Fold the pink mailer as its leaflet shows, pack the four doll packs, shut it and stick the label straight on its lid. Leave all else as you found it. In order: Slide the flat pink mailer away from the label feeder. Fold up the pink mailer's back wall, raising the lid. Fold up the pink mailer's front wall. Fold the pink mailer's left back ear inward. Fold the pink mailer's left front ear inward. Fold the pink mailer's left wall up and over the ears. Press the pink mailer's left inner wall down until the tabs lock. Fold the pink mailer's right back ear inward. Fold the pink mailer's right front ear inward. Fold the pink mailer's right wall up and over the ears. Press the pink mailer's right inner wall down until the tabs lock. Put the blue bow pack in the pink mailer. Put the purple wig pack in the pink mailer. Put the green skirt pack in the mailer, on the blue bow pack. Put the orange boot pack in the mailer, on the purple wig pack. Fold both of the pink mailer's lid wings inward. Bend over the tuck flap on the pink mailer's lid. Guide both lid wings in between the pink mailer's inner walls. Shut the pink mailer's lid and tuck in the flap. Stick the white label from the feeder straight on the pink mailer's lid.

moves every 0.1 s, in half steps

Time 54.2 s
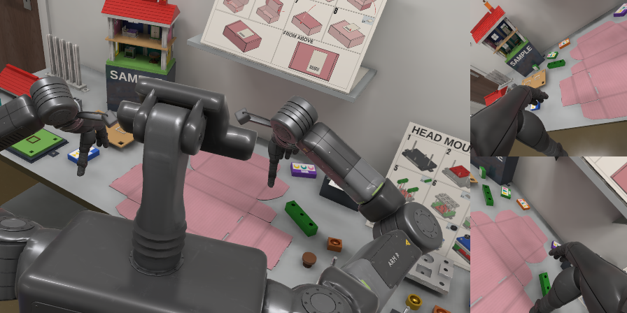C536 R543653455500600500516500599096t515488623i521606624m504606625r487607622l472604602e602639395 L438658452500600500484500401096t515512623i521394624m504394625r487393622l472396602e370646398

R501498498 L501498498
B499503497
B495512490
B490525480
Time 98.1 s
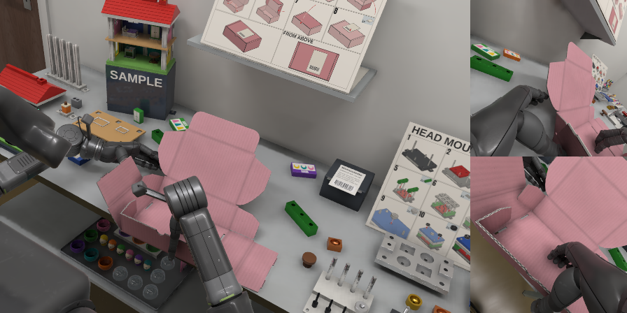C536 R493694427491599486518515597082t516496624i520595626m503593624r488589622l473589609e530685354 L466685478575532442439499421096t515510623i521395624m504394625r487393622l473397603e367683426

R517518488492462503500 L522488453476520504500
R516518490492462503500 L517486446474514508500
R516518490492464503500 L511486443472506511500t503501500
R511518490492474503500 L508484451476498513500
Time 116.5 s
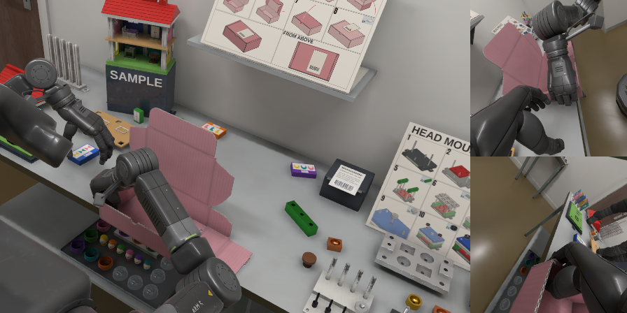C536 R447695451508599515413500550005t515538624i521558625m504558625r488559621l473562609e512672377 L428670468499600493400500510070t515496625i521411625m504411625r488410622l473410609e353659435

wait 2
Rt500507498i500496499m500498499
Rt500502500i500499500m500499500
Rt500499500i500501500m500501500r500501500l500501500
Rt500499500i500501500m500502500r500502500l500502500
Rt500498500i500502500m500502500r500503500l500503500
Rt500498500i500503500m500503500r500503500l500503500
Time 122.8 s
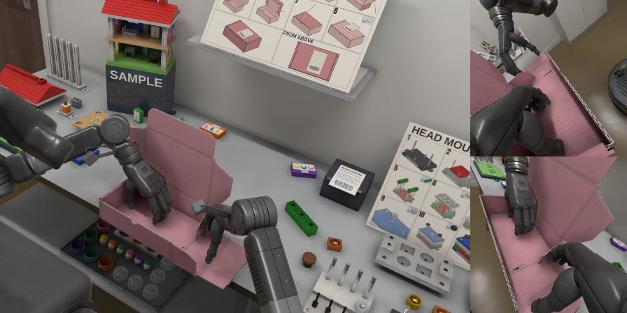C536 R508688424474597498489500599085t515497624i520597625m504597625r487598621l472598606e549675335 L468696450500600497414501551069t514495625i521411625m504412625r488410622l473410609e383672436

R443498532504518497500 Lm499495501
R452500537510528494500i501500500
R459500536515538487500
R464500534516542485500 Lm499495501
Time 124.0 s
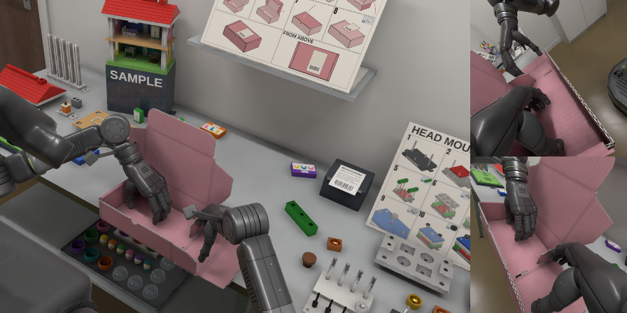C536 R508687424472595511492487599085t515497624i521596625m505598625r487598621l473598606e550677328 L468696450500600497414501551069t515495624i521411625m504411625r488410622l473410609e383672436

R521484437561498507500
R496482429560498509500 Lm499494501
R474480433557498507500 Lt499502500
R455484454548498507500
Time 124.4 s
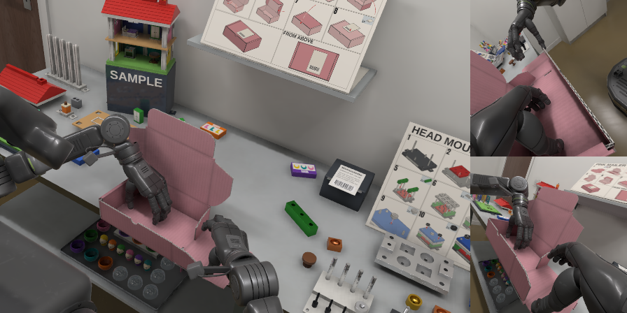C536 R508684412468583546493449586085t515497624i521596625m504597625r487598621l473598606e550679299 L468696450500600497414501551070t515496624i521411625m504411625r488410622l473410609e383672436

R447488481536498504500
R447494510521498503500
R453496529 Lt500499500
R480498542 Lm500493502
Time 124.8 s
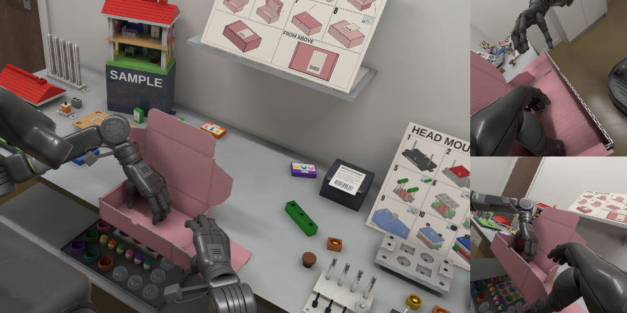C536 R500682412466573559493435576085t515497624i521596625m504597625r487598621l473598606e543687297 L468696450500600497414501551071t514497624i521411625m504411625r488410622l473410609e383672436

R508498548
R525496554499504502500
R524494558500506504500
R511494561501512507500
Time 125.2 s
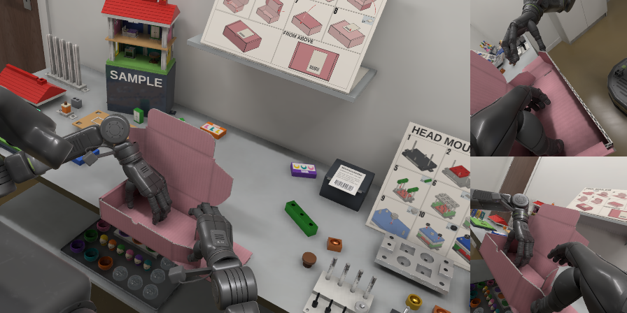C536 R501681423465573559495436576086t516495624i521596625m504597625r487598621l473598606e542690307 L468696450500600497414501551070t515496624i521411625m504411625r488410622l473410609e383672436

R498496561500516509500
R482496556500518509500t498503501
R471496548500518509500 Lm500494501
R463500536494518508500
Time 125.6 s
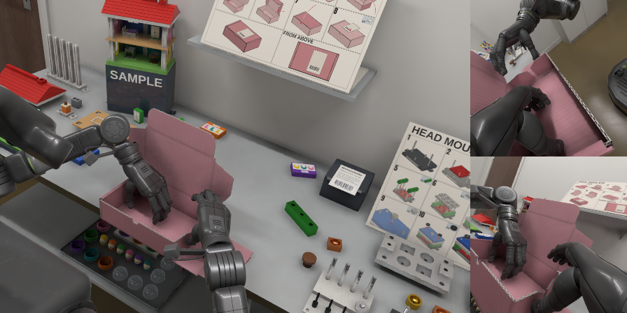C536 R500681433467571562505436577087t515495624i521596625m504597625r487598621l473598606e532698318 L468696450500600497414501551071t515496624i521411625m504410626r488410622l473410609e383672436

R460504528487516509500t500504501
R457506520477514502500t501503500
R458506513470512493500 Lt501500500
R460506505468512489500t502501500
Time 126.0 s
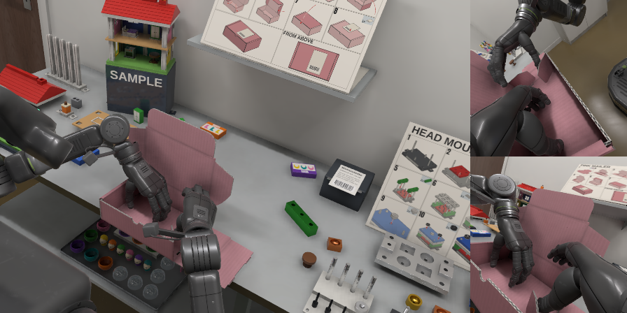C536 R491682438472579555516447583083t513499625i521596625m504597625r487598621l473598606e521703330 L468696450500600497414501551070t515496624i521411625m504410625r488410622l473410609e383672436

R467504500472510489500
R479502497483506494500 Lm500495501
R492500498493502497500t502499500
Rt502498500
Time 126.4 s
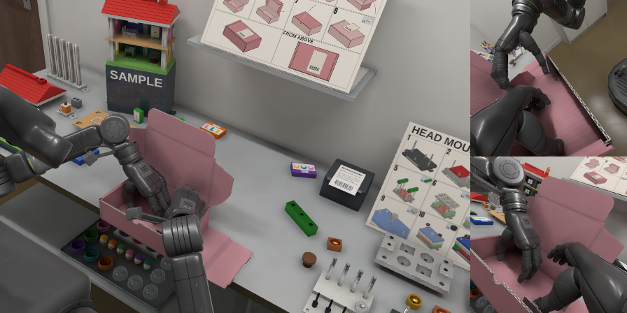C536 R487684438479586546518457589082t514499625i521596625m504597625r487598621l473598606e518702338 L468696450500600497414501551070t515496624i521411625m504410625r488410622l473410609e383672436

hold
Lm500496501
Rt502498499
Lt501499500
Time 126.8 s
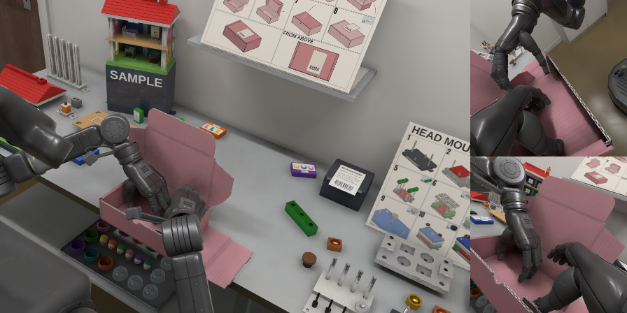C536 R487684438479587545517458589084t515498625i521596625m504597625r487598621l473598606e518702338 L468696450500600497414501551070t515496624i521411625m504410625r488410622l473410609e383672436

hold
R502498496
Rt500498500
Lm500497501
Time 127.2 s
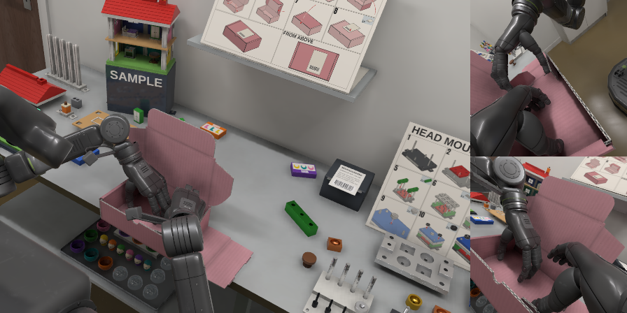C536 R487684438479587545517458589084t516497624i521596625m504597625r487598621l473598606e518702338 L468696450500600497414501551070t515496624i521411625m504410625r488410622l473410609e383672436

Rt499498500
hold
R513498491508492506500e505508471
R538494476526476515500t499500500e532508422
R558490461540464523500e567494381
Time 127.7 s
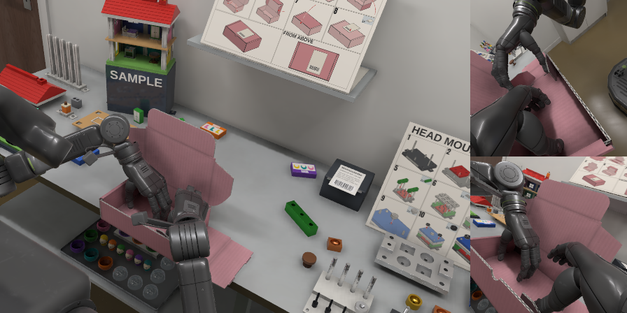C536 R489683436473583549513453587086t515496624i521596625m504597625r487598621l473598606e520703332 L467696450500600497414501551070t515495624i521411625m504409625r488410622l473410609e383672436

R566488454534460527500t500494500i500506500m500505500r500505500l500504498e596462386 Lm500498501
R559492450509460528500t500491499i500507500m500509500r500509500l499507496e601438417
R553498450490458526500e577444455
R550502442478458527500i500504499e549460472
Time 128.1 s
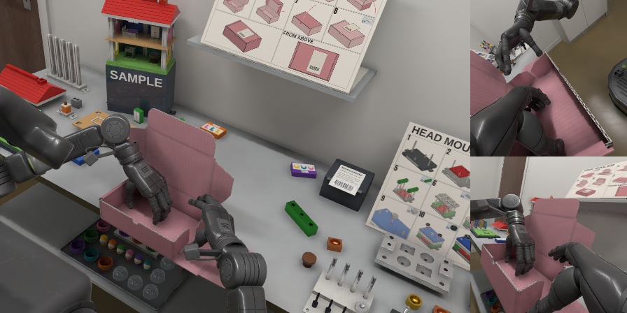C536 R500682427446571546500445584096t515489623i521603625m504605626r487605622l472602603e537694315 L468696450500600497414501551070t516496624i521411625m504411625r488410622l473410609e383672436

R555506431474458532500t500499500e532474475 Lt499500500
R565508420484472534500
R572516414501492536500
R563526419522514533500
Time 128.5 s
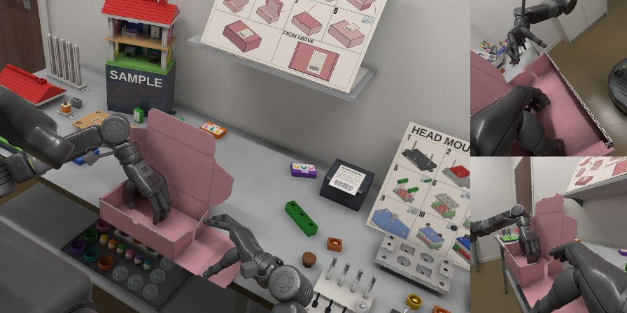C536 R510683414427563527493454588096t515487623i521606624m504606626r487606622l472602603e540692306 L468696450500600497414501551070t516496624i521411625m504411625r488410622l473410609e383672436

R547536429537532524500
R528544449541542513500
R521550470537548502500
R517540497527540495500
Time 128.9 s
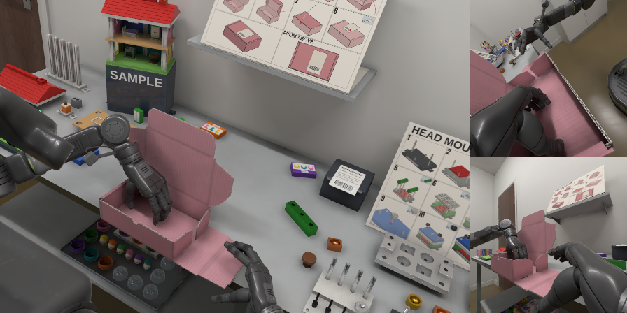C536 R520691403431542559520433571096t515488623i521606624m504606626r487606622l472602603e519703290 L468696450500600498414501551070t515496624i521411625m504411625r488410622l473410609e383672436

R516526523514528493500 Lm500497502
R516510541504514495500
R517502548
R512496539
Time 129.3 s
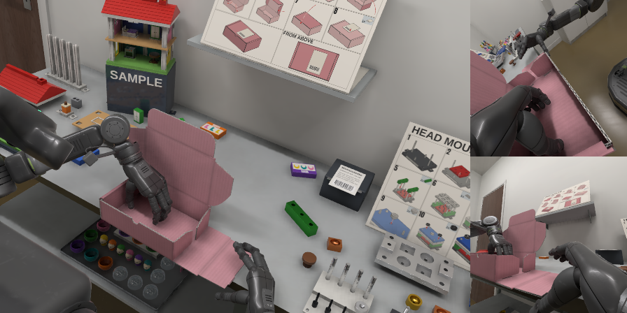C536 R524694410440539570527428564096t515488623i521606624m504606626r487606622l472602603e513707294 L468696450500600497414501551070t515496624i521411625m504411625r488410622l473410609e383672436

hold
R500498504
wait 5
R499498502 Lm501496501
hold
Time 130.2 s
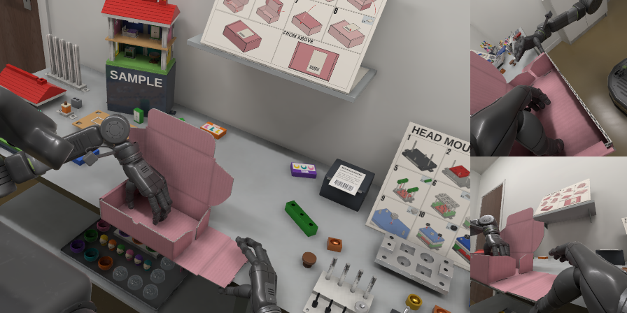C536 R524694412440540570527428564096t515488623i521606624m504606626r487606622l472602603e515707296 L468696450500600497414501551070t515496624i521411625m504411626r488410622l473410609e383672436

hold
R498500499
hold
R499494502 Lm500496501
R501474507496496503500
R502454514492492507500
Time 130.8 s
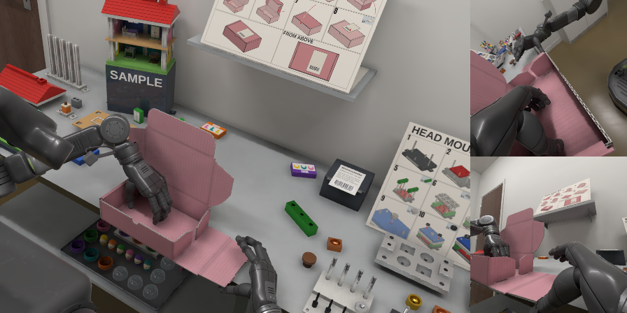C536 R524693413440540570527428564096t515488623i521606624m504606626r487606622l472602603e516707297 L468696450500600497414501551070t515495624i521411625m504411625r488410622l473410609e383672436

R500444520486486511500 Lt501501500
R496448527480484515500
R499462544474486518500
R504478562466488524500
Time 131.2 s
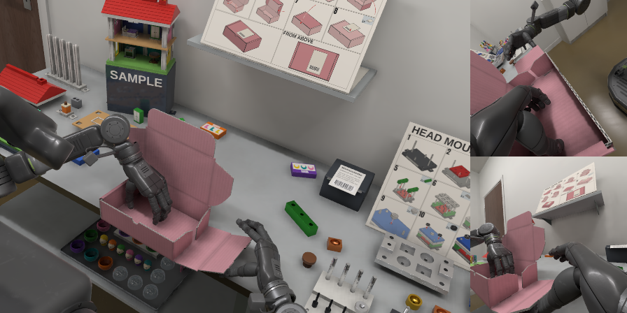C536 R524683418430542558526440576096t515487623i521606624m504606626r487606622l472602603e529700302 L468696450500600498414501551070t515496624i521411625m504411625r488410622l473410609e383672436

R506492571464492525500t501502501
R506500571462496524500
R506510576462500524500 Lt499500500
R503516577464506525500
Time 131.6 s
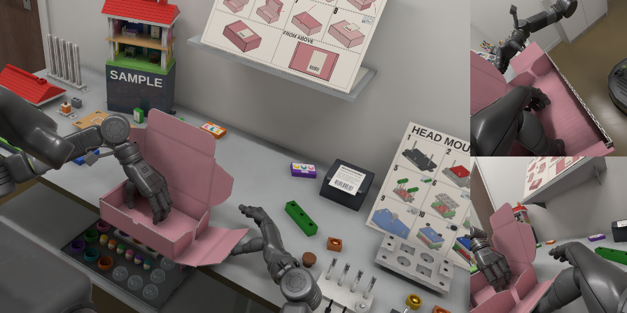C536 R525683429421542545530462588096t515487623i521606624m504606626r487606622l472602603e539693316 L468696450500600497414501551070t516496624i521411625m504411625r488410622l473410609e383672436

R491518560468508525500 Lt499499500
R479516539469506523500
R470510526473500520500t502503501e509484527
R465504523478494518500e507484532
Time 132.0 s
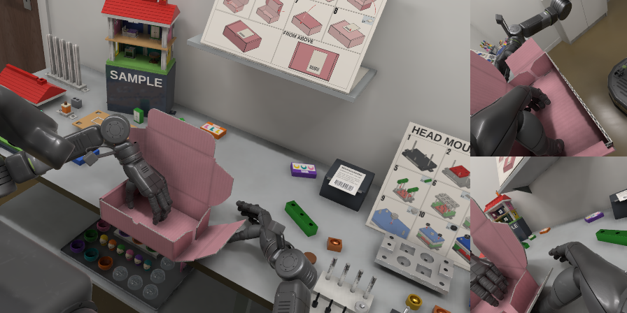C536 R522686440415537537536490593096t514487623i521606624m504606626r487606622l472602603e541690325 L468696450500600497414501551070t515496624i521411625m504411625r488410622l473410609e383672436

R466498521483486516500
R466492521486478515500t502503501
R468488520486476515500
R466486519483480516500l500502499
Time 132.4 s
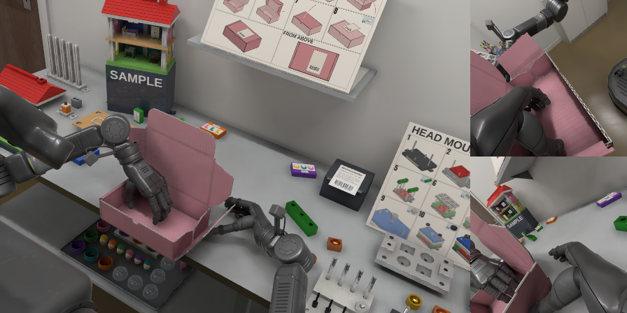C536 R515686444407531522524504597096t515488623i521606624m504606626r487606622l472602603e541687334 L468696450500600497414501551070t515496624i521411625m504411625r488410622l473410609e383672436

R468486511479488517500
R469484505477496516500t503502501 Lm500496501
R472482502477502511500
R477480502479506508500t503500500
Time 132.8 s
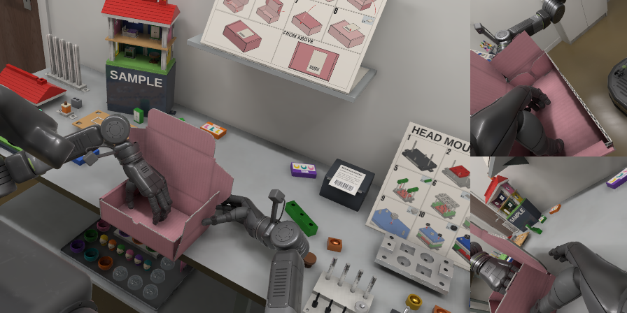C536 R509683445404524513518520596096t515490624i521606624m504606626r487606622l472604602e541684339 L468696450500600497414501551070t515496624i521411625m504410625r488410622l473410609e383672436

R477478507480508506500t503500500
R476480509480510504500t503499500
R477488511489508504500
R479496512498508504500t502500500
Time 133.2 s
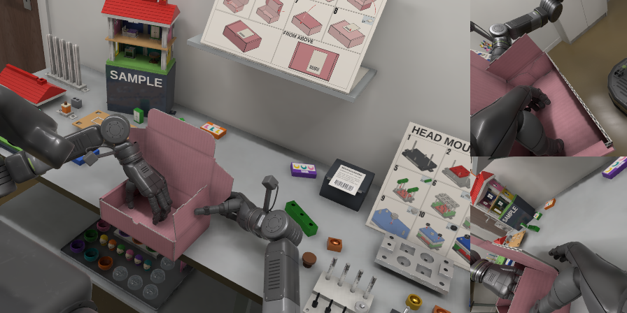C536 R506680447404522515522532592096t515488623i521606624m504606626r487606622l472604602e542682340 L468696450500600497414501551070t515496624i521411625m504410625r488410622l473410609e383672436

R479506512503508504500
R480510510505508503500
R482516509512504499500
R485518508520500494500t503504501 Lt499500501m500496502
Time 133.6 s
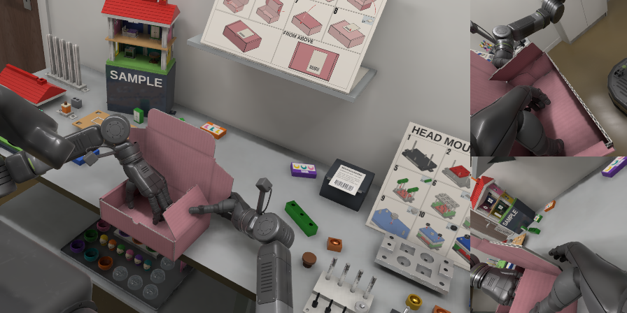C536 R503681449404520520525529592096t516485622i521606624m504606626r487606622l472604602e540685340 L468696450500600497414501551070t515496624i521411625m504411625r488410622l473410609e383672436

R491518505524498491500
R496516503526496488500t499505501
R498506504530490479500t496506501
R502496505531486473500t493506501 Lt500498500i500503500m500501500
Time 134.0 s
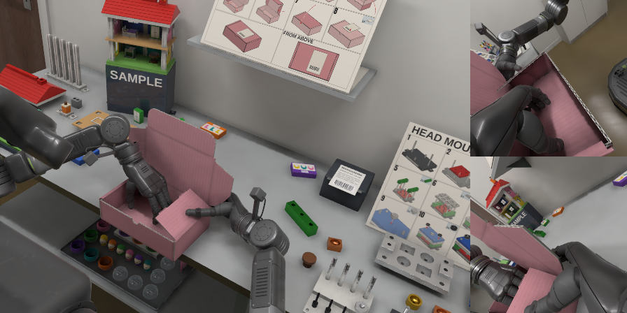C536 R501683450405523520523511597096t524487622i521606624m504606626r487606622l472604602e537688341 L468696450500600498414501551069t515495625i521411625m504411626r488410622l473410609e383672436

R507502503522488477500t491505501 Lt501491500i500506501m500503500
R508512497t489504501 Lt501482499i500510500m500506499
R506514496t488504501
Rt486504500 Lt501486499i500503500m500505500
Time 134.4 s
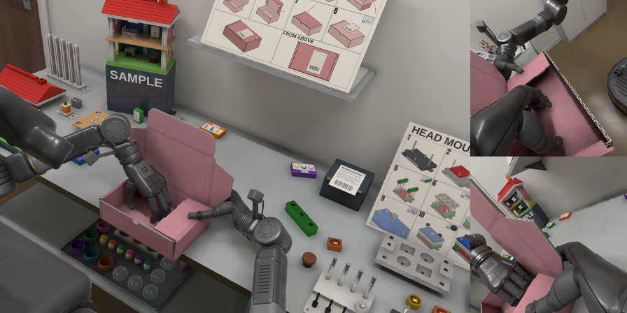C536 R502684450406530517518501598096t522490623i521606624m504606626r487606622l472604602e536688342 L467696450499600498414500551058t515489625i521420625m504413625r488410622l473410609e383671436

Rt486504500 Lt501493499i500498500m500501500
Rt486504499 Lt500499500i500495501m500499501
Rt486504499 Lt500505500i500493500m500498500
Rt485505500 Lt500507500
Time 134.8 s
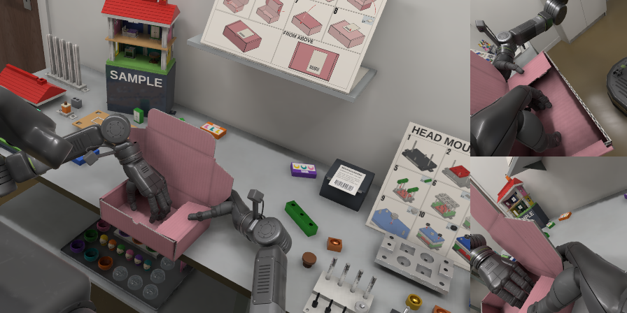C536 R502683450406530517519501598096t519489623i521606624m504606626r487606622l472604602e536688342 L467696450499600498414500551052t515484624i521420626m504414625r488410622l473410609e383671436

Rt485504500 Li500493500m500497500
Rt484504500 Lt500507500i500496500
Rt484504499 Lt500507500i500496500
Rt483505499 Lt500506500
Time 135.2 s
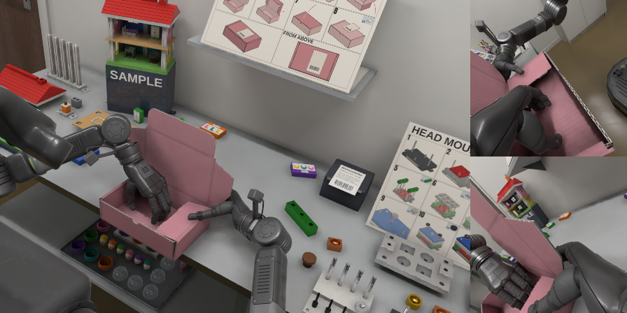C536 R502683450406530517519501598096t518490623i521606624m504606626r487606622l472604602e536688342 L468696450499600497414500551058t515488624i521415626m504413624r488410622l473410609e383671436

hold
Rt483504498
R505510498t482505498 Lt500504500
Rt485504498
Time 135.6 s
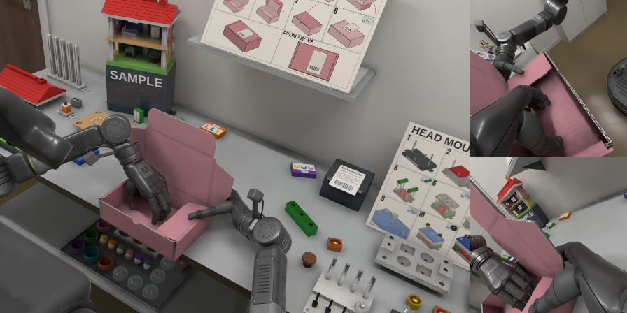C536 R502683450406530518519502598096t517491623i521606624m504606626r487606622l472604602e536687342 L468696450499600498414500551062t515491624i521414625m504413624r488410622l473410609e383671436

Rt483504498
Rt489502499
Rt486503499
Rt492501499
Rt488502499
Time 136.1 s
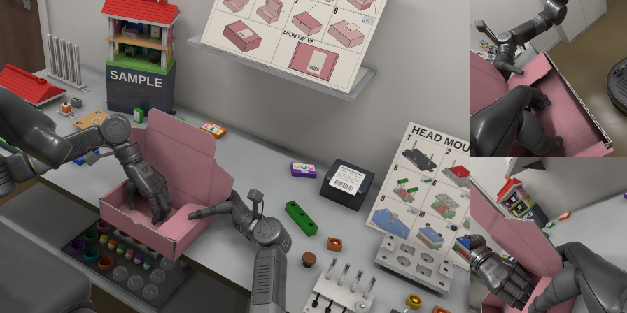C536 R502684450406530518519502598096t519491624i521606624m504606626r487606622l472604602e536688342 L468696450499600497414500551062t515491624i521414625m504413624r488410622l473410609e383671436

Rt494500499
R500508500t494500499
R496510503t492500499 Li500497500m500498501
L498498499t500505500m500497501
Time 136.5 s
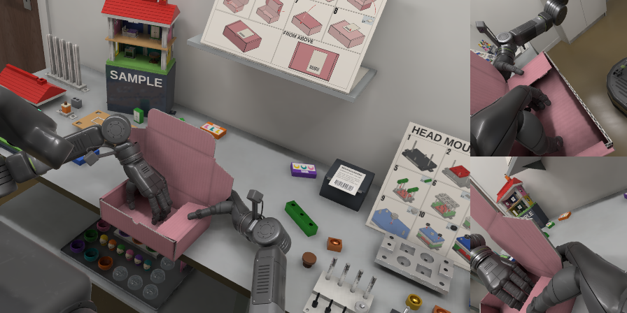C536 R502684451406530518519501598096t521490623i521606624m504606626r487606622l472604602e536688342 L468696450499600497414500551063t515492624i521413625m504413624r488410622l473410609e383671436

Rt492501499 L498484499t500505500i500496500m500496501r500499500l499498499
L498466499t500505500i500496500m500495501r500498500l499497499
Rt491503500 L499450497t500497500i500501500m500502500r500501500l499501500
L497438496503500499500t500490500i500508500m500509500r500508500l500506500
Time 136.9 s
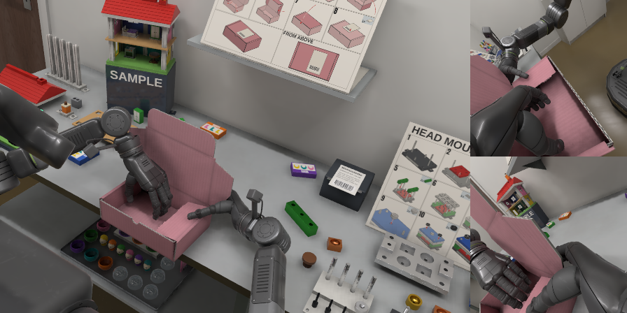C536 R502684451406530517518501598096t521489623i521606624m504606626r487606622l472604602e536688342 L467690450498600497414500551069t515495624i521410626m504411625r488410622l472410609e384669437

R499506497 L500430496504500497500t500487500i500511500m500512500r500511500l500512501
L505418489507500494500t500495500i500511500m500511500r500511500l500506500
L513412477510500494500t500496500i500505500m500505500r500505500l500505500
L530428455512500494500t500497500i500504500m500503500r500504500
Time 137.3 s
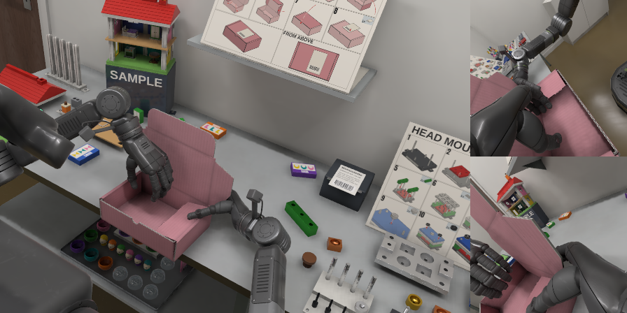C536 R502684451406530517518501598096t521489623i521606624m504606626r487606622l472604602e536688342 L469674448502600503414500551049t515486624i521422626m504422625r488421622l473420609e385664440

L547456434510500494500
Rt492503500 L558482419509500495500t500496500i500504500m500502500
L561492414510500494500t499500500i500501500m500501500
L564502413510500494500t500499500
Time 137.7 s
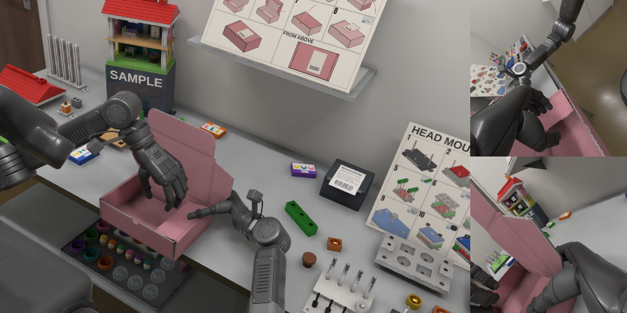C536 R502684451406530517518501598096t521489623i521606624m504606626r487606622l472604602e536688343 L481670433505599510414499551043t515483624i521425626m504424625r488423622l473421609e393663440

L565510418510500494500t500501500
L557518436509500495500
L545522457507500494500
L526518479
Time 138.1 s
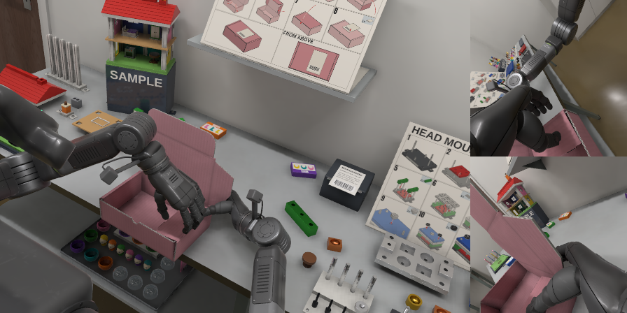C536 R502684451406530517518501598096t521490623i521606624m504606626r487606622l472604602e536688343 L491674422508599515414499551044t515483624i521424626m504424625r488423622l473421609e402665437

hold
hold
hold
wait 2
L496500500
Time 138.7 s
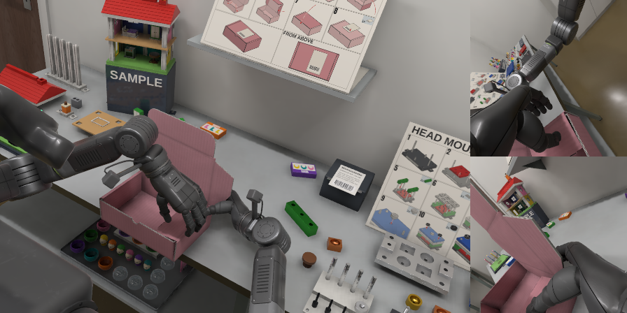C536 R502684451406530517518501598096t521490623i521606624m504606626r487606622l472604602e536688343 L492675422509598515414500551044t515483624i521424626m504424625r488423622l473421609e403666437

L495500502
hold
hold
hold
L500518500
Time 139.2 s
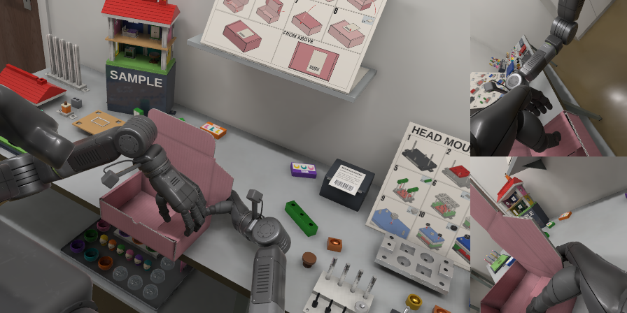C536 R502684451406530517518501598096t521490623i521606624m504606626r487606622l472604602e536688343 L492675422509598515414500551044t515483624i521424626m504424625r488423622l473421609e402666437

L502536501
L504546502
L503542504
L500542504
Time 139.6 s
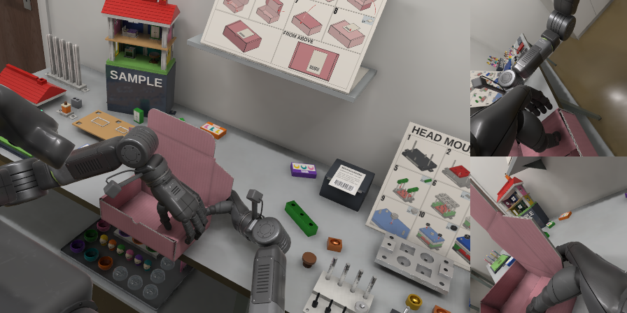C536 R502684451406530517518501598096t521490623i521606624m504606626r487606622l472604602e536688343 L493682422509599515414500551044t515483624i521424626m504424625r488423622l473421609e401670435

L498544504
L497544505
L499542506i500501500r500503500l500502500
L499536506t501494500i500504500m500502500r500507500l500507500
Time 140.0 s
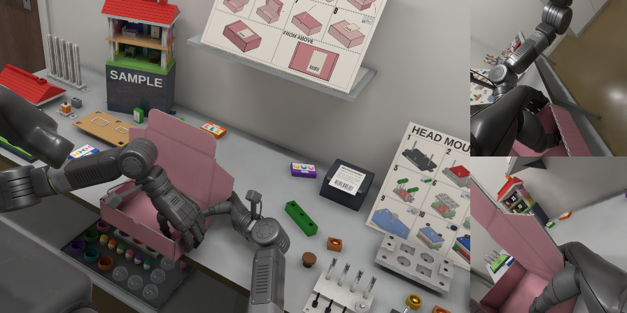C536 R501685451406531517518501598096t517491623i521606624m504606626r487606622l472604602e536688342 L493689423509598515414500551044t515483624i521424626m504424625r488423622l473421609e399674434

Rt500501500 L498532504t501492499i500504499
Rt495501500 L496522503t501492499i500504499
Rt496501500 L497512501t500493499i500503499m500503499r500503500l500503500
R501496498t496501500 L498504499i500502500l500503500
